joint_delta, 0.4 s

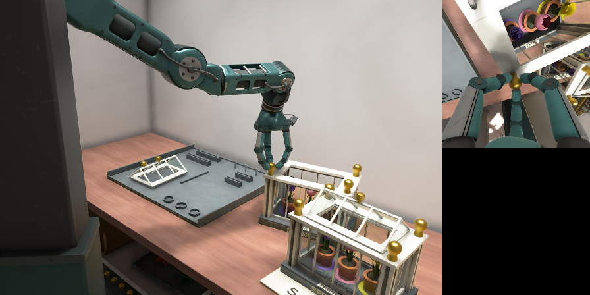R joints 69 50 39 23 -82 106, 278 -513 187, -28 -2 -96, -96 -5 28, 22, tips 0 -19 153, 14 8 153, -19 11 153. Torso joints 841. Base. Camera -649 -270 573, 94 -10 -34, -10 -100 2

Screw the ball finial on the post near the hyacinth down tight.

R501499501459577710480t500518492i479488486m522488488 B500500500
